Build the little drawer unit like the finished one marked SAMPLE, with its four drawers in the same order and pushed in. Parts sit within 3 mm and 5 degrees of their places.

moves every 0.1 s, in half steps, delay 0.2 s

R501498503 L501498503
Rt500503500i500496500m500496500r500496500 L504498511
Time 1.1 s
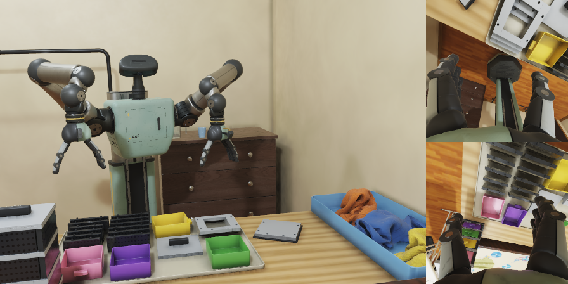C510 R382572577500600501586500551126t500425645i523574647m500574647r477574647e334491634 L498586649499600500414499449126t500576645i523426647m500426647r477426647e518495721

R501500503t500507500i500493500m500493500r500493500e508496502 L508500524
R500502504t500510500i500490500m500490500r500490500e508494502 L516500544
Rt500511500i500490500m500490500r500490500 L522498563
Rt500509500i500489500m500489500r500489500 L521498562
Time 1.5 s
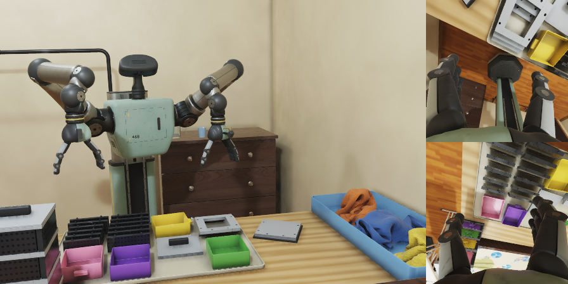C510 R382572576500600501586500551125t500427645i523570647m500570647r477570647e334491634 L499586651499600500414499449126t500576645i523426647m500426647r477426647e519495723

Rt500508500i500489500m500489500r500489500 L515500546
Rt500506499i500489499m500489499r500489499 L510500525
Rt500506499i500489499m500489499r500489499
Rt500506500i500489500m500489500r500489500 L498498504
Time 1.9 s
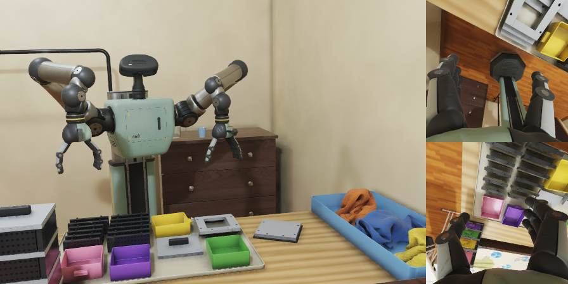C510 R382572577500600501586500551101t500439646i523557647m500557647r477557647e334491635 L503586662499600499414499449126t500576645i523426647m500426647r477426647e524495733

R499498502t500508499i500489500m500489500r500489500
Rt500509499i500488500m500488500r500488500
Rt500510500i500488500m500488500r500488500
Rt500510500i500488500m500488500r500488500 L501498503
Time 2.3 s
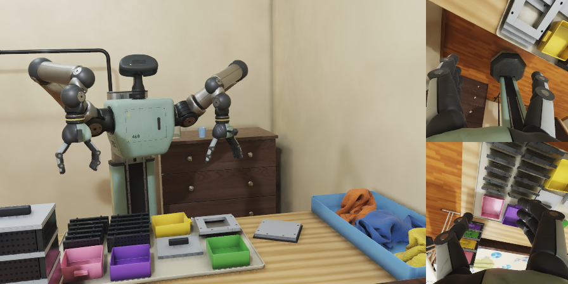C510 R382573577500600501586500551079t500446645i523543647m500543647r477543647e335491635 L504586663499600500414499449126t500576645i523426647m500426647r477426647e525495734

R500496504t500510500i500488500m500488500r500488500 L500498504
Rt500510500i500488500m500488500r500488500
Rt500510500i500488500m500488500r500488500
Rt500511500i500489500m500489500r500489500
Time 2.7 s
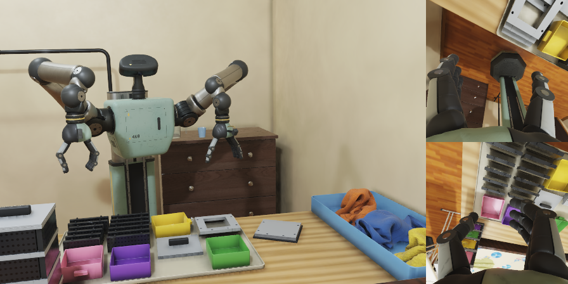C510 R382572577500600501586500551055t500457645i523529647m500529647r477529647e334490635 L504586664499600500414499449126t500576645i523426647m500426647r477426647e525495734

R498498504t500512500i500495500m500495500r500495500
Rt500512500i500496500m500496500r500496500
Rt500512500
R496496503t500509500i500499500m500499500r500499500
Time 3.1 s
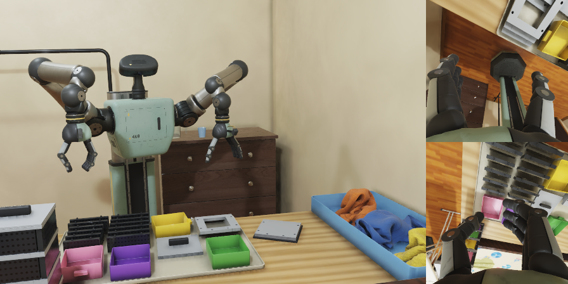C510 R382572577500600501586500551033t500468645i523519647m500519647r477519647e334490635 L504586664499600500414499449126t500576645i523426647m500426647r477426647e525495735

R490494502498500499500t500505498i500496499m500496499r500496499
R484492501t500501500i500499500m500499500r500499500
R479490501498498499500t500503500
R473488500497498496500t500503500i500499500m500499500r500499500
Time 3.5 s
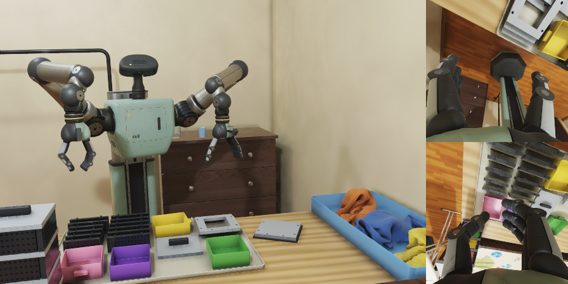C510 R381572577500600501586500551022t500477645i523517647m500517647r477517647e333490635 L504586664499600500414499449126t500576645i523426647m500426647r477426647e525495735

R469486500t500511496i500495498m500495498r500495498
R463484502497498496500t500501500i500501500m500501500r500501500e479494516 L499498502
R461486503496498496500t500501500i500501500m500501500r500501500e474494521
R458486504496498496500t500498502i500503501m500503501r500503501e467498521
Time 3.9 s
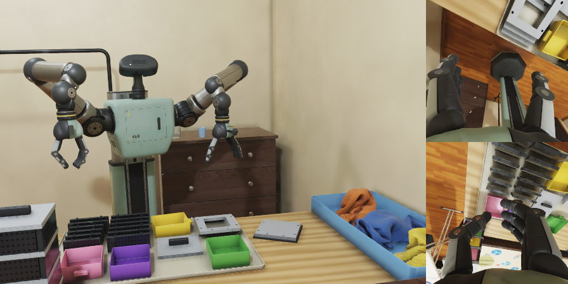C510 R375569576502600499586499552014t500483643i523514646m500514646r477514646e329490637 L504585664499600500414499449126t500576645i523426647m500426647r477426647e525495735

R453486505496496494500e465502521
R450488506496496494500e462504523
R449492508496496494500e459506524
R445494511496496494500e456508525
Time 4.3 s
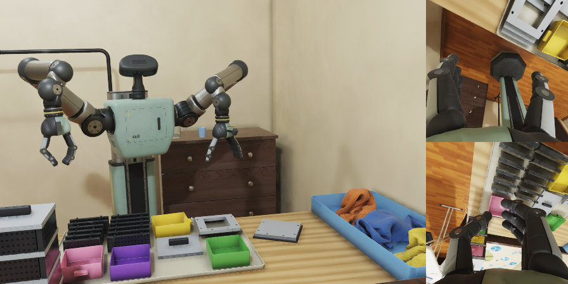C510 R367567577506600497584497554017t500481644i523516646m500516646r477516646e321490643 L504585664499600500414499449126t500576645i523426647m500426647r477426647e525495735

R445496513497496492500e453512526
R445502515497498492500e453516528
R444508514497498492500e453522528
R445514517498498490500e453526528
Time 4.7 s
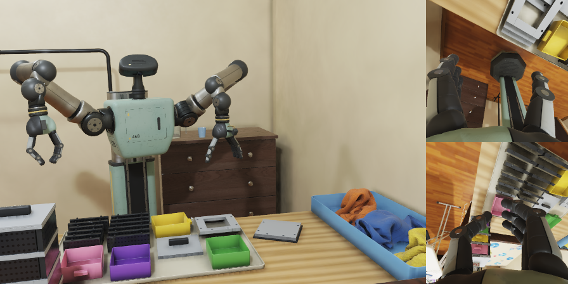C510 R354566578513599494582493556017t500481645i523516646m500516646r477516646e310492649 L504585664499600500414499449126t500576645i523426647m500426647r477426647e525495734

R445520520498500490500e453530528 L501498503
R447526521500502491500e452536525
R452534521500502491500e455540522
R457542523503502490500
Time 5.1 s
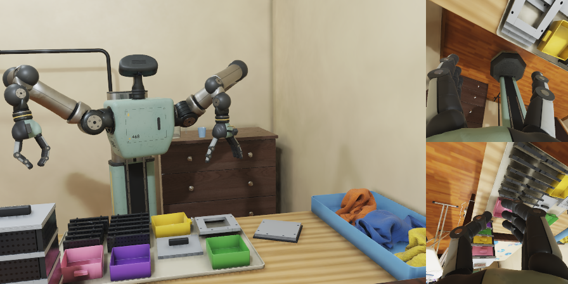C510 R342570582520598493581487557017t500481645i523516646m500516646r477516646e299498656 L504585664499600500414499449126t500576645i523426647m500426647r477426647e525495734

R465546525503500490500
R474552525503500490500
R485556526503498490500e467556508
R496558527505496489500e472558502
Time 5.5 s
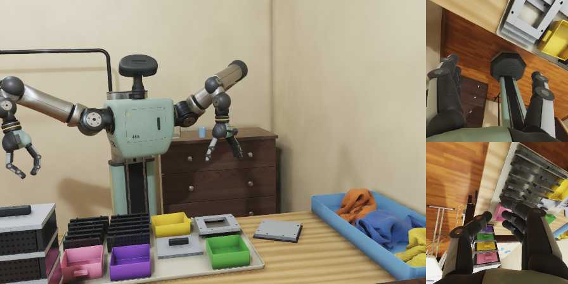C510 R334579586528596494580480556017t500481645i523516646m500516646r477516646e289508661 L504585664499600500414499449126t500576645i523426647m500426647r477426647e525495734

R507560526505492489500e477560497
R517560524505490489500e482562491
R530560526504488491500e487564487
R539556524503484490500e490564484
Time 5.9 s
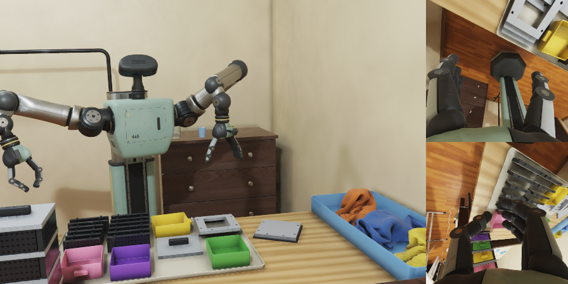C510 R333593591536593498576471558017t500481645i523516646m500516646r477516646e282520663 L504585664499600500414499449126t500576645i523426647m500426647r477426647e525495734

R548552524503482490500e498560477
R554548522502480492500e503558472
R558544522501478494500e510554467
R564536521501476494500e514544462
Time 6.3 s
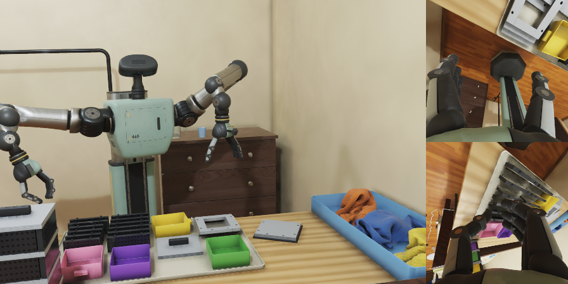C510 R342605596543590506566464566017t500481645i523516646m500516646r477516646e280533660 L504585664499600500414499449126t500576645i523426647m500426647r477426647e525495734

R564532521500476496500e518538460
R565528521497474496500e521534459
R564520521494474499500e525526459
R562516520496472500500
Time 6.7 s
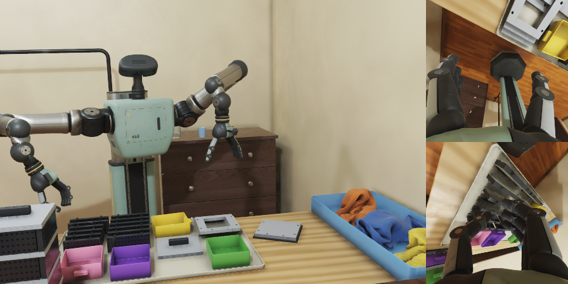C510 R356613600545588514552462577017t500481645i523516646m500516646r477516646e282543653 L504585664499600500414499449126t500576645i523426647m500426647r477426647e525495734

R557512520495472502500
R552510517492472503500e531506460 Le499500497
R547506514491472504500e530496462
R545500513490472506500e534490459
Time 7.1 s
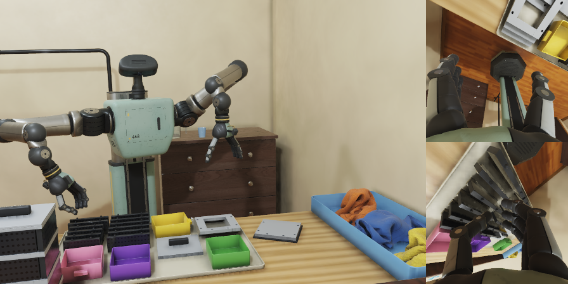C510 R369617604541589519535465587017t500481645i523516646m500516646r477516646e288548644 L504585664499600500414499449126t500576645i523426647m500426647r477426647e525495734

R537500512489474508500e533486465
R529498510489474508500e530482468
R523496507488476510500e531482469
R515494505488478510500e530476475
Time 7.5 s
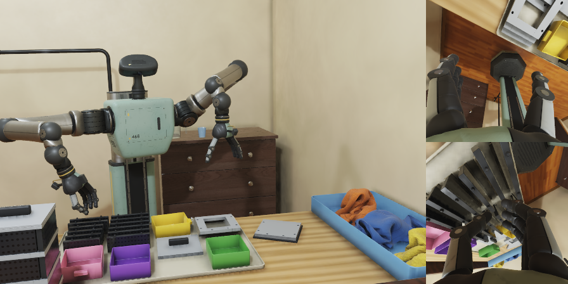C510 R376618606534592520520472594017t500481645i523516646m500516646r477516646e294546637 L504585664499600500414499449126t500576645i523426647m500426647r477426647e525495734

R512494504488480510500e524472479
R507490499488482510500e525470481
R503490499487482512500e527470482
R499490497487484512500e525468486
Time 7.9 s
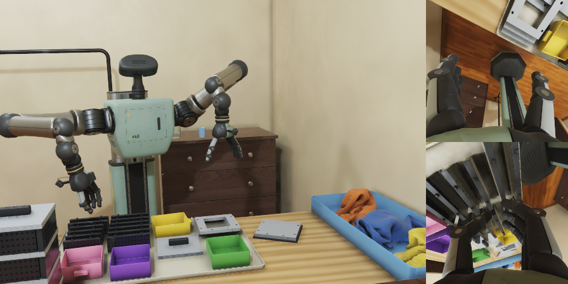C510 R380617607523596517504482598017t500481645i523516646m500516646r477516646e300541632 L504585664499600500414499449126t500576645i523426647m500426647r477426647e525495735

R497488496490486511500e521468488
R494488495490488511500e521468490
R492488494490488511500e517470493
R492488494491490509500e516472495
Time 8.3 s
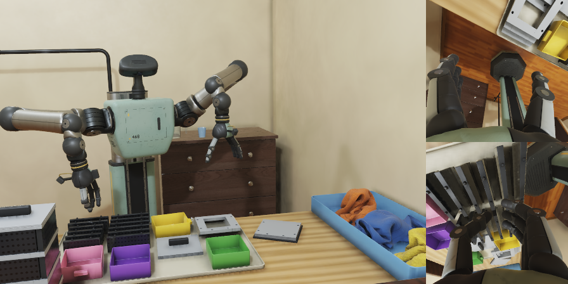C510 R379615605513599511493490599017t500481645i523516646m500516646r477516646e304535629 L504585664499600500414499449126t500576645i523426647m500426647r477426647e525495735

R491488496491492509500e515474496
R489488495494494508500e513476497
R491490496494494508500e511482496
R493490496495494506500e513480497
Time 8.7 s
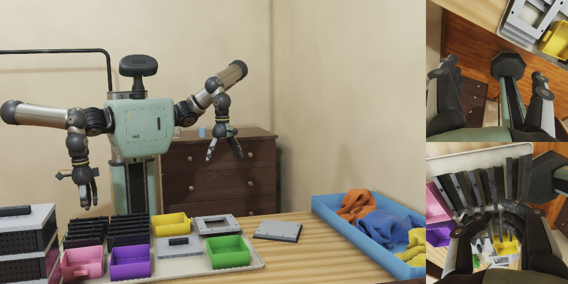C510 R377613603506600505487495599017t500481645i523516646m500516646r477516646e307529628 L504585664499600500414499449126t500576645i523426647m500426647r477426647e525495735

R493492496496496504500e507486499
R494494499496498503500e509486500
R496494500496498503500e507490499
hold
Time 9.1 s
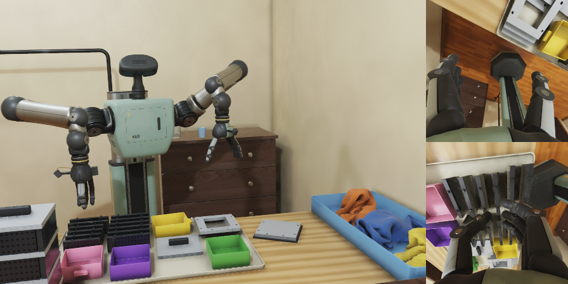C510 R375612602502600502483498599017t500481645i523516646m500516646r477516646e308525628 L504585664499600500414499449126t500576645i523426647m500426647r477426647e525495735

hold
hold
R499512502
R499528502
R499548502
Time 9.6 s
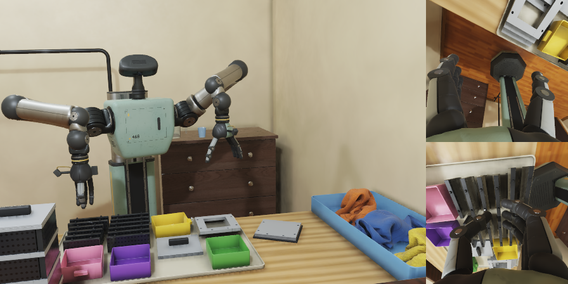C510 R375611602500600501482499598017t500481645i523516646m500516646r477516646e308524628 L504585664499600500414499449126t500576645i523426647m500426647r477426647e525495735

R500560500
R500552500
R501532503
R501516503
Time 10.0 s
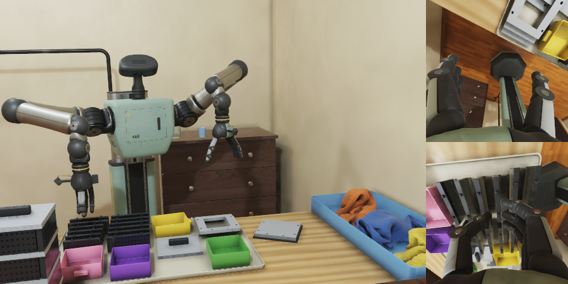C510 R375621601500600501483499598017t500481645i523516646m500516646r477516646e309528627 L504585664499600500414499449126t500576645i523426647m500426647r477426647e525495735

hold
hold
hold
R501512507499500502500
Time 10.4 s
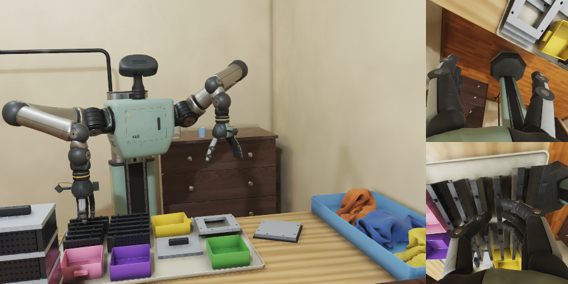C510 R375626601500600501483499598017t500481645i523516646m500516646r477516646e310529626 L504585664499600500414499449126t500576645i523426647m500426647r477426647e525495735

R500526509
R501530507
R500528504t500502500i500499500m500499500r500499500e506518492
R499518502t500505500i500496500m500496500r500496500e505516494
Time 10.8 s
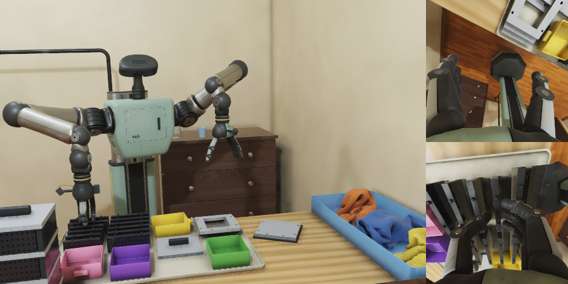C510 R375630602500600500483500598017t500481645i523516646m500516646r477516646e311530625 L504585664499600500414499449126t500576645i523426647m500426647r477426647e525495735

R499508502
Rt500505500i500496500m500496500r500496500
Rt500502500i500498500m500498500r500498500
Rt500509496i500496498m500496498r500496498
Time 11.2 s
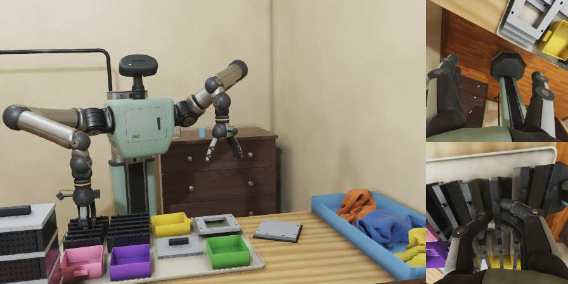C510 R375633602500600501483499598012t500484645i523514646m500514646r477514646e311533624 L504585664499600500414499449126t500576645i523426647m500426647r477426647e525495735

Rt500518491i500492496m500492496r500492496
R501496503t500522488i500489495m500489495r500489495
R501482503t500520489i500490496m500490496r500490496
R501468503t500521489i500489496m500489496r500489496
R501462503t500521489
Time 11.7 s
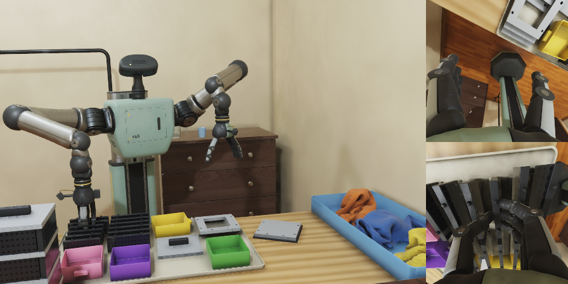C510 R375633602500600500483499598007t500487644i523512646m500512646r477512646e311533624 L504585664499600500414499449126t500576645i523426647m500426647r477426647e525495735

R498466504i500488495m500488495r500488495
R499478502
hold
hold
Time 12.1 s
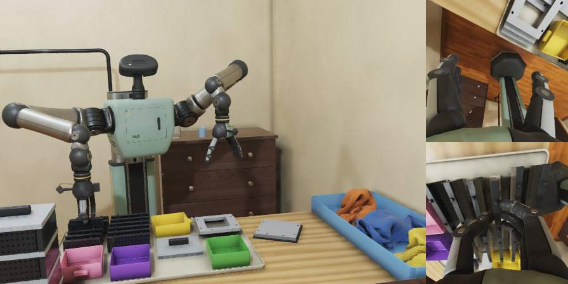C510 R375627602500600500483500598006t500488643i523512646m500512646r477512646e310531626 L504585664499600500414499449126t500576645i523426647m500426647r477426647e525495735

hold
hold
R501492503 L500492504
R501482503e505480498 L501482503e499484497
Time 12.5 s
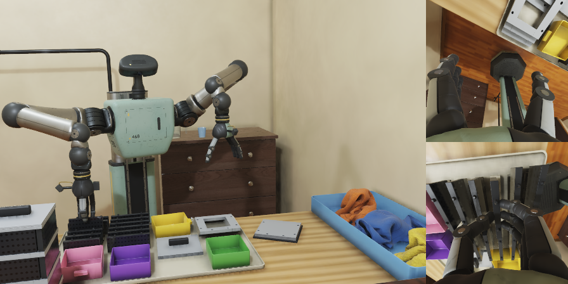C510 R375626602500600500483500598006t500488643i523512646m500512646r477512646e310531626 L504585664499600500414499449126t500576645i523426647m500426647r477426647e525495735

R501470503e506466496 L499470502e500470496
R499460502e506458496 L499460502e500460496
R498452504e504458497 L500454504e499458497
R501442503e503454499 L501444503e496454500
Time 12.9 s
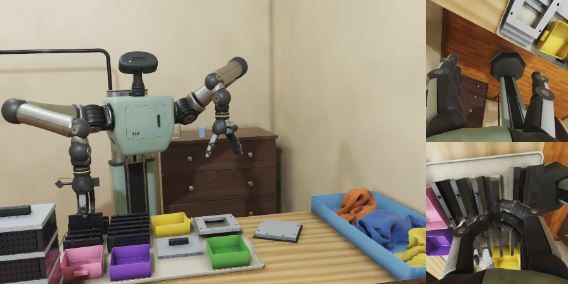C510 R375621602500600500483500598006t500488643i523512646m500512646r477512646e310527626 L504581664499600500414499449126t500576645i523426647m500426647r477426647e524492735

R501450503e504456497 L501452503e496458498
R498460504e504460497 L501460503e500462496
R499460502e504458497 L499460502e500460496
R501456503e504458496 L499458502e500458496
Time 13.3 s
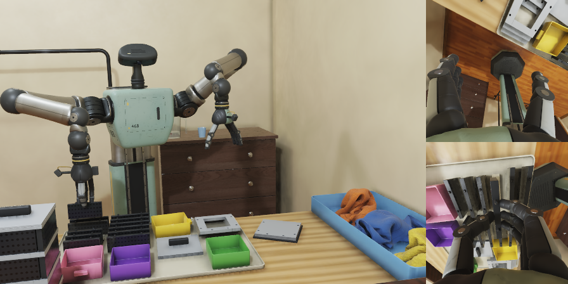C510 R375611602500600500483500598006t500488643i523512646m500512646r477512646e310518626 L504570664499600500414499449126t500576645i523426647m500426647r477426647e524482735

R501454503e506456496 L500458504e500458496
R499456502e504456497 L500456504e499458497
R499456502e504458497 L501456503e499460497
R501456503e504458497 L501456503e500460496
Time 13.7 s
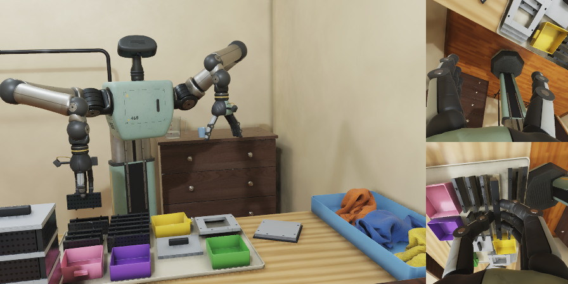C510 R375602602500600500483500598006t500488643i523512646m500512646r477512646e310509626 L504561664499600500414499449126t500576645i523426647m500426647r477426647e524473735

R501456503e506456496 L499458502e500460496
R501458503e506458496 L499460502e500460496
R499458502e504460497 L501460503e500460496
R498456504e504458497 L500458504e499458497
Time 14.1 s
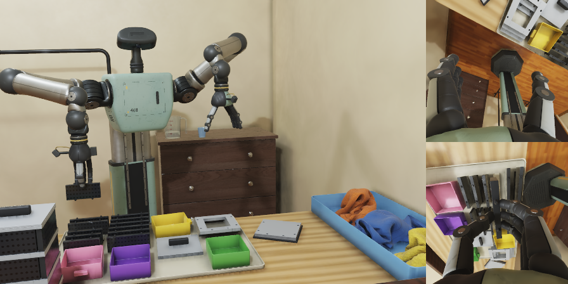C510 R375594602500600500483500598006t500488643i523512646m500512646r477512646e310499626 L504553664499600500414499449126t500576645i523426647m500426647r477426647e524464735

R500456504e504456497 L500456504e499458497
R501458503e506458496 L500458504e500460496
R501464503e507460495 L501466503e501464494
R499476502e507468495 L501478503e502472492
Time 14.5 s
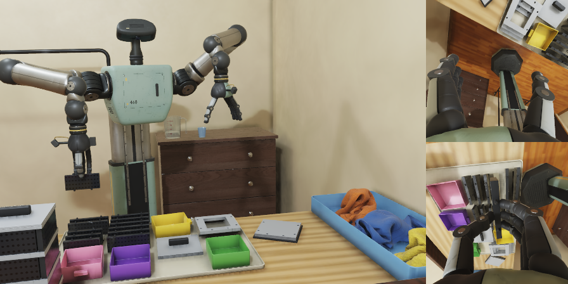C510 R375584602500600500483500598006t500488643i523512646m500512646r477512646e309490626 L504543664499600500414499449126t500576645i523426647m500426647r477426647e524455735

R499488502 L501490503
hold
hold
hold
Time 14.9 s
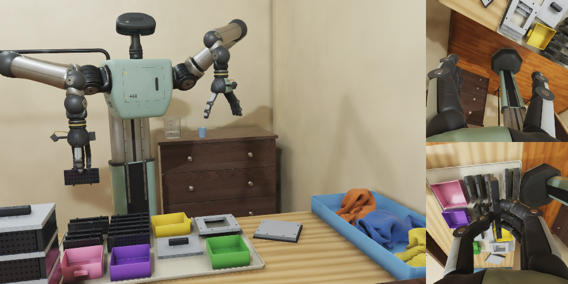C510 R375580602500600500483500598006t500488643i523512646m500512646r477512646e310484626 L504539664499600500414499449126t500576645i523426647m500426647r477426647e525449735

hold
hold
B503503501
B508509504
B516516508
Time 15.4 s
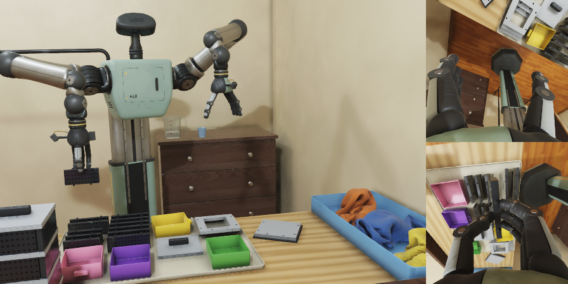C510 R375580602500600500483500598006t500488643i523512646m500512646r477512646e310484626 L504539664499600500414499449126t500576645i523426647m500426647r477426647e524449735

B523523512
B529530514
Rt500520490i500487495m500487495r500487495 B534536517
B539541519
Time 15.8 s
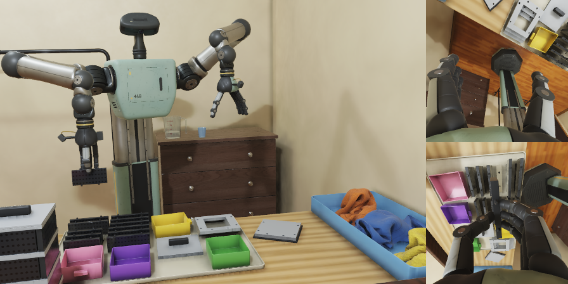C510 R385580600500600500481500598006t500488643i523512646m500512646r477512646e321484621 L513539664500600500415500447126t500576645i523426647m500426647r477426647e533449735

L497496505 B543545522
B545547523
B547549524
B547550523
